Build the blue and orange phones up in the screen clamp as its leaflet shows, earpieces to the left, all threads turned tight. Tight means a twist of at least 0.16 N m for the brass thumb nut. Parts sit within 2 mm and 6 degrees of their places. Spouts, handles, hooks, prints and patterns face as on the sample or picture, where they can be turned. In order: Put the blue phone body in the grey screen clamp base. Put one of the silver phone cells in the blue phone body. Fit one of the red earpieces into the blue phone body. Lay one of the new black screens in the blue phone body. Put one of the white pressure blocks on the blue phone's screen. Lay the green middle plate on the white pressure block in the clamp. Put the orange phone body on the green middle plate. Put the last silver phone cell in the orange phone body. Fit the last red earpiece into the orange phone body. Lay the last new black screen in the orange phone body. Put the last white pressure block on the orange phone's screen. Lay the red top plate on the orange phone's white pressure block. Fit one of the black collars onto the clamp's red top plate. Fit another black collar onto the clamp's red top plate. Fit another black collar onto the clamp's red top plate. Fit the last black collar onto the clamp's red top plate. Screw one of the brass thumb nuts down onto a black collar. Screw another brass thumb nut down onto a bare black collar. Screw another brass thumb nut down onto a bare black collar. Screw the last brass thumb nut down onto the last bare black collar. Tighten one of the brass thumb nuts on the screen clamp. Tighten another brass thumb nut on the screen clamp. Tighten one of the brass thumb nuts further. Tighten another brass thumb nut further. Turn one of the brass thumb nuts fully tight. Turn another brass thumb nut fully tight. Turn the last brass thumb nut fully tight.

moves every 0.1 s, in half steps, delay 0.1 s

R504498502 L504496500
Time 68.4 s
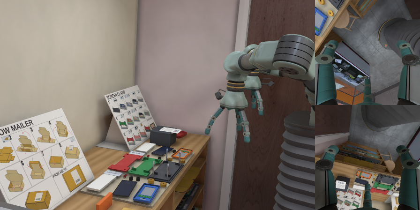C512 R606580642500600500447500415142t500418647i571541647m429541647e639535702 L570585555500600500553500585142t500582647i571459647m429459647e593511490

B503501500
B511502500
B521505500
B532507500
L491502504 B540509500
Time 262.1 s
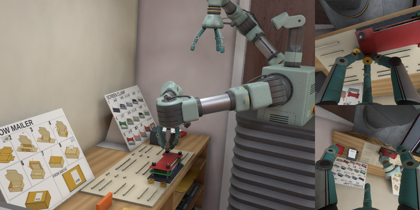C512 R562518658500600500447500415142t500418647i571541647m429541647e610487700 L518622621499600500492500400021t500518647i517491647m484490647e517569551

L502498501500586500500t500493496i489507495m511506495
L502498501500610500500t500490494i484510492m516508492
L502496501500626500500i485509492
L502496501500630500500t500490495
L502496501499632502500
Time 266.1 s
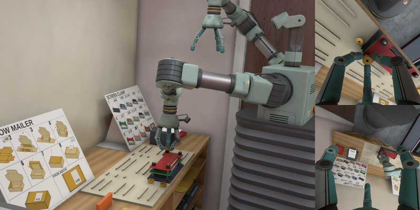C512 R562518658500600500447500415142t500418647i571541647m429541647e610487700 L518623621500600500587500450027t500522646i519490647m481489647e515536556

L504496502500360500500m498499500
L504496502500360500500
L504496502500360500500
L503498499502362501500
L503498499502362501500
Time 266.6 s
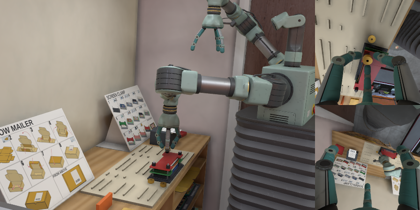C512 R562518658500600500447500415142t500418647i571541647m429541647e610487700 L518623621500600500584500555033t500525646i522488647m478488647e515542554

L503498499502362501500
L504498502500360500500e499522502
L504496502500360500500
L504496502500360500500
L504496502499362502500
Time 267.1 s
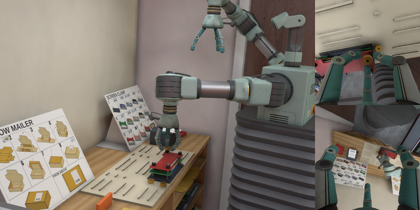C512 R562518658500600500447500415142t500418647i571541647m429541647e610487700 L518623621500600500489500599033t500525646i522488647m478488647e515547553

L504498500500362500500
L503498499500362500500
L503498499502360501500
L503498499499360502500
L504498502499362502500
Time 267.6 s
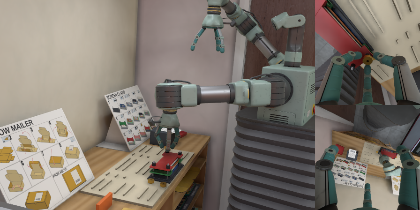C512 R562518658500600500447500415142t500418647i571541647m429541647e610487700 L518623621500600500411500546033t500525646i522488647m478488647e515554551

L504498502500362500500i498501499m501501499
L504496502502362501500t500496499i493503498m506503498
L503496499502360501500t500500501i498500500m501500500
L503496499500360500500t500497499i495502498m504502499
L503498499500366500500t500497501i498501501m502501501
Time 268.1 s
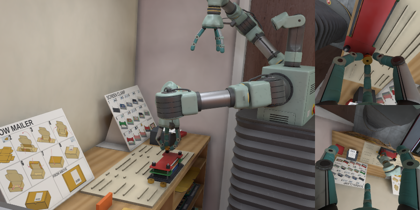C512 R562518658500600500447500415142t500418647i571541647m429541647e610487700 L518623621500600500426500433028t500523647i518489646m481489646e516562551

L504498502500386500500t500495500i497502501m503502501
L504498502499414502500i497502501m503502501
L504498502500452500500t500495500i501499500m500501500
L502498501500488500500t500499500i498501499m502501499
L503498499500524500500t500495497i492505496m508505496
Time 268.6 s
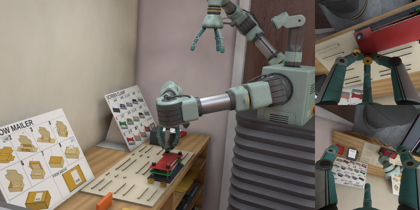C512 R562518658500600500447500415142t500418647i571541647m429541647e610487700 L518623621500600500487500401022t500518647i517491647m483490647e517568551

L503498499500554500500t500490495i485508493m514509493
L502496501500588500500t500487493i482510490m517511490
L502496501500614500500i484510491
L502496501499628502500t500488494i485511491
L502496501500634500500m516509491
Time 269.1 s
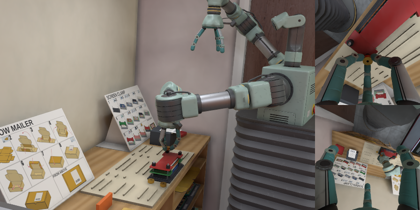C512 R562518658500600500447500415142t500418647i571541647m429541647e610487700 L518623621500600500434500425018t500517646i514491646m485491646e516565551

L502496501500634500500
L502496501500636500500
L502496501500636500500
L502496501500636500500
L502496501500634500500
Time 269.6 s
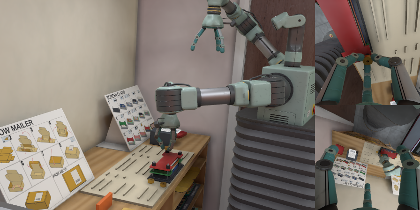C512 R562518658500600500447500415142t500418647i571541647m429541647e610487700 L518623621500600500402500521018t500517646i514491646m485491646e515557551

L504496502499634502500
L504496502499634502500
L504496502500636500500i485511491m515511492
L504496502498636499500
L504496502500636500500
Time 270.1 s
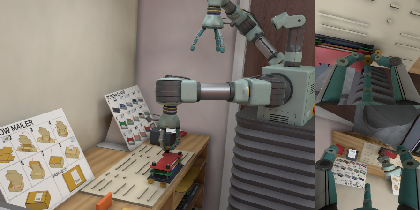C512 R561518658500600500447500415142t500418647i571541647m429541647e610487700 L518623621500600500471500596018t500517646i514491646m485491646e515551552

L504496500500634500500
L504496500500634500500
L504496500498634499500e500470513
L504496500498636499500
L504496500500636500500
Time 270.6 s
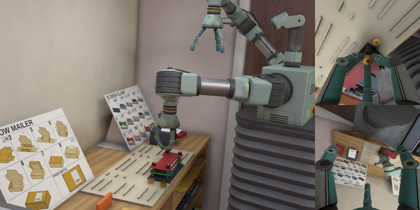C512 R561518658500600500447500415142t500418647i571541647m429541647e610487700 L518623621500600500570500572018t500517646i514491646m485491646e515544554

L504496500500636500500
L504496500500634500500
L504496500498634499500
L504496500498634499500i485512491m515510491
L503496499499632502500
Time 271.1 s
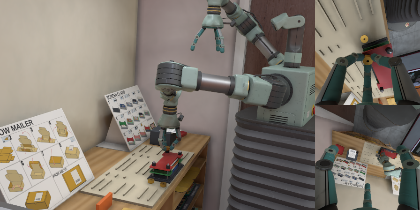C512 R562518658500600500447500415142t500418647i571541647m429541647e610487700 L518623621500600500597500474018t500517646i514491646m485491647e515538555

L503496499500612500500
L503496499500586500500
L503496499500550500500
hold
hold
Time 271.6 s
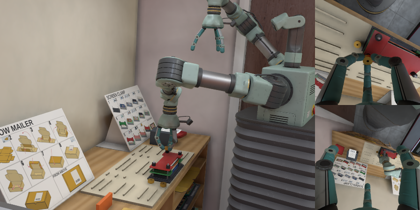C512 R562518658500600500447500415142t500418647i571541647m429541647e610487700 L518623621500600500558500418018t500518646i515492646m485491646e515535557

hold
L503494499t500491496i489509493m511508494
Lt500497499i496503498m504503498
Lt500501500i501500500m499500500
L504492497500498500500
L503480495500488500500t500501500i501499500m499499500
L503470490500472500500t500503500i502499500m498499500
L502466479500438500500i502499499m497498499
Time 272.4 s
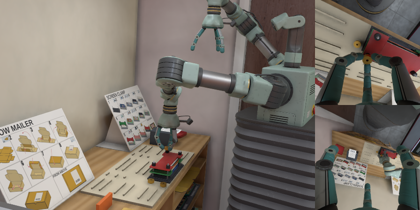C512 R562518658500600500447500415142t500418647i571541647m429541647e610487700 L518622621500600500556500417022t500519646i517490647m484490647e516534556

L501470467500402500500e506490465
L501478458500378500500t500501500i502499500e506502456
L500486455500368500500t500501500
L498492454500364500500
L498496454500362500500t500501500m499500501
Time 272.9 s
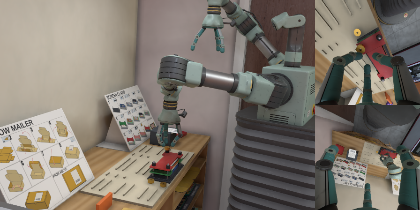C512 R562517658500600500447500415142t500418647i571541647m429541647e610487700 L518616613500600500598500478029t500522646i520489647m481488646e517533547

L498498454500364500500
L500498455500364500500
L501498453500364500500
L501496453500362500500
L501496453500364500500
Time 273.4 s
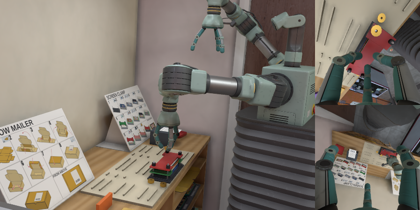C512 R562518658500600500447500415142t500418647i571541647m429541647e610487700 L517616604500600500573500568030t500523646i520489647m480488647e520539535

L500496455499364502500
L498498454499364502500e518516460
L498498454500364500500e520514461
L500498455502364501500
L501498453500362500500
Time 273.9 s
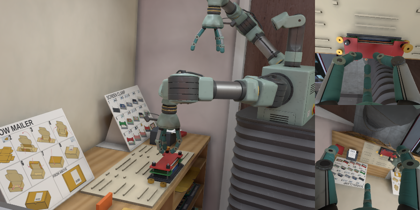C512 R562518658500600500447500415142t500418647i571541647m429541647e610487701 L516616592500600500464500593030t500523646i520489647m480488647e525544523

L501496453500362500500
L499496453500364500500
L498496454500364500500
L498498454500364500500
L500498455500364500500
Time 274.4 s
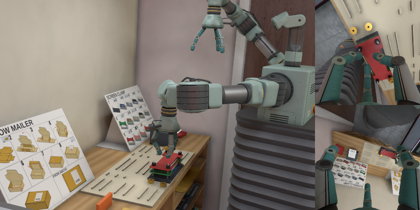C512 R562518658500600500447500415142t500418647i571541647m429541647e610487701 L515616581500600500401500512030t500523646i520489647m480488647e531548513

L500498455500364500500
L500498455500364500500
L498500454500362500500
L498508454500362500500
L500520455500368500500
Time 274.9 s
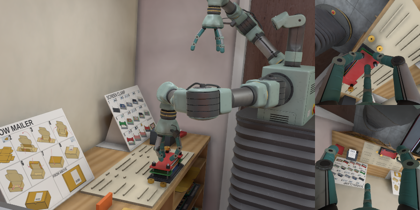C512 R562518658500600500447500415142t500418647i571541647m429541647e610487701 L515616571500600500443500418030t500523646i520489647m480488647e538550504

L500540464500392500500
L500558473499420502500
L500568487499456502500e496510503
L503566495e489506508
L502544501500496500500e490506511
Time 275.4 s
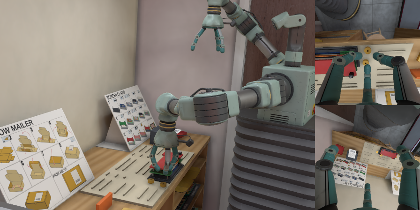C512 R562518658500600500447500415142t500418647i571541647m429541647e610487701 L514627563500600500517500401030t500523646i520489647m480488647e542553500

L504524502
hold
hold
hold
hold
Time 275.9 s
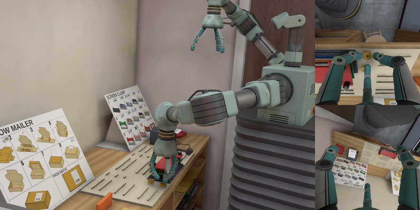C512 R562517658500600500447500415142t500418647i571541647m429541647e610487701 L514633563500600500519500402030t500523646i520489647m480488647e541553501

hold
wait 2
L503506499
L503516499
L503524499
L502522501
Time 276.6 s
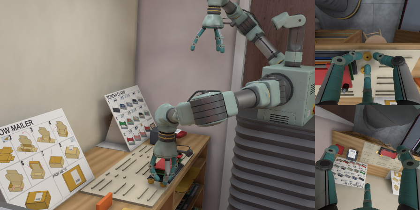C512 R562518658500600500447500415142t500418647i571541647m429541647e610487701 L514635563500600500519500402030t500523646i520489647m480488647e541554502

L502516501
L502510501
hold
hold
hold
